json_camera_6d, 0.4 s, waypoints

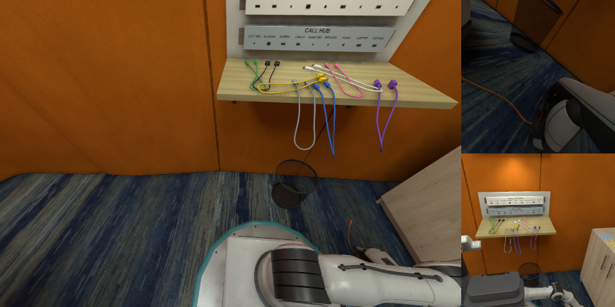R 726 618 867, -4 65 76, -11 -75 65, 7, tips 25 46 154, 25 88 156, 9 62 105, -14 57 94, -30 56 85. Base. Camera 1099, 0 -67 -74
{"arm": {"position": [0.726, 0.618, 0.867], "rotation": [-0.994, 0.054, -0.099, -0.106, -0.754, 0.648], "gripper": 0.007, "thumb": [0.025, 0.046, 0.154], "index": [0.025, 0.088, 0.156], "middle": [0.009, 0.062, 0.105], "ring": [-0.014, 0.057, 0.094], "little": [-0.030, 0.056, 0.085]}, "base": [0.000, 0.000, 0.000]}

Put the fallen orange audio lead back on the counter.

{"arm": {"position": [0.726, 0.640, 0.889], "rotation": [-0.984, 0.104, -0.144, -0.173, -0.747, 0.642], "gripper": 0.004, "thumb": [0.025, 0.049, 0.153], "index": [0.025, 0.085, 0.155], "middle": [0.009, 0.063, 0.105], "ring": [-0.015, 0.057, 0.094], "little": [-0.030, 0.056, 0.084]}, "base": [0.000, 0.000, 0.000]}
